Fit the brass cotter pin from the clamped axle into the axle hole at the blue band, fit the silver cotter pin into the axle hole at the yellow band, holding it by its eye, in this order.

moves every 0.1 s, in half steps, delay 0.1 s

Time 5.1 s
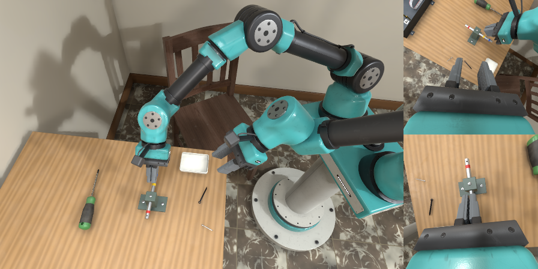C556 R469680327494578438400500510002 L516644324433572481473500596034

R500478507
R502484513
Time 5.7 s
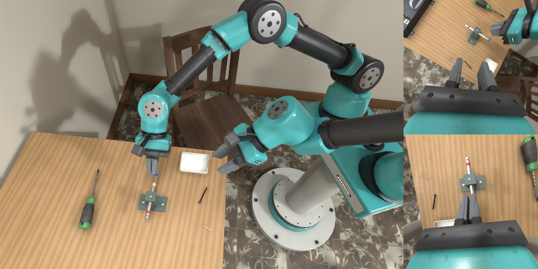C556 R469675333494578438400500510002 L516644324433572481473500596034

R500506517
R500508510
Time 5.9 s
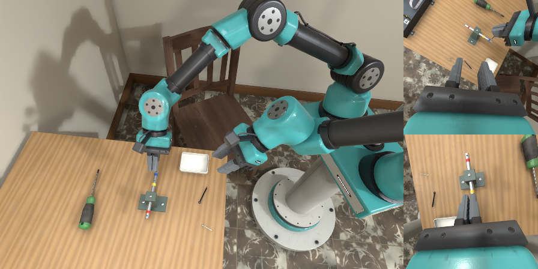C556 R470675335494578438400500510002 L516644324433572481473500596034

R500506503
R500506500
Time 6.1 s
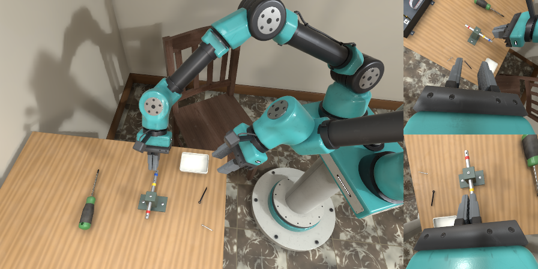C556 R470676336494578438400500510002 L516644324433572481473500596034

hold
hold
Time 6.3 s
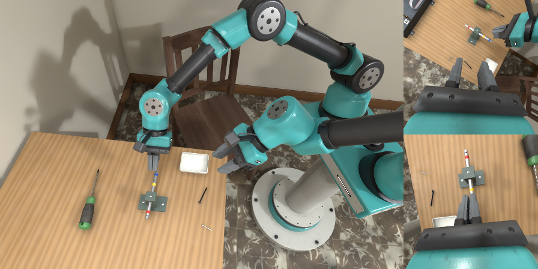C556 R470677336494578438400500510002 L516644324433572481473500596034

hold
R500502500
hold
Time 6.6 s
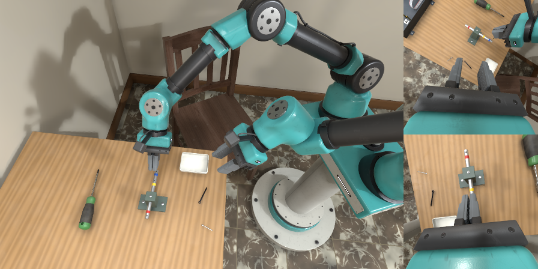C556 R470677336494578438400500510002 L516644324433572481473500596034

R500504500
R500504500
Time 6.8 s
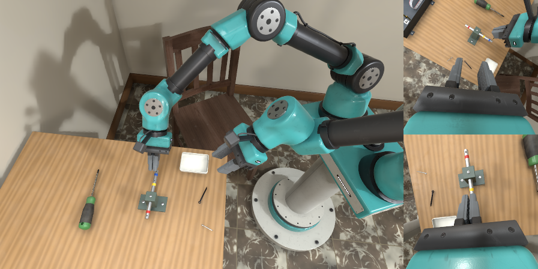C556 R470677336494578438400500510002 L516644324433572481473500596034

hold
hold
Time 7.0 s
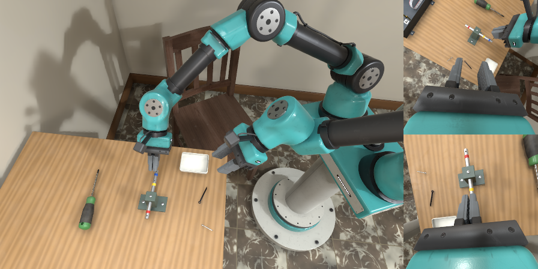C556 R470678336494578438400500510002 L516644324433572481473500596034

R502502499
R502504499
hold
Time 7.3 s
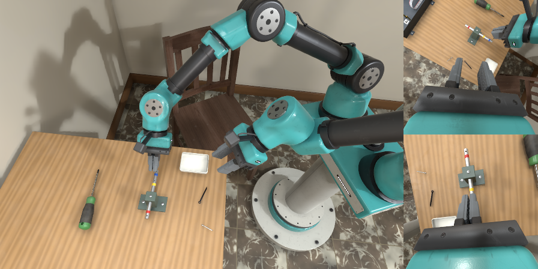C556 R470678335494578438400500510002 L516644324433572481473500596034

R500502500
R500504500
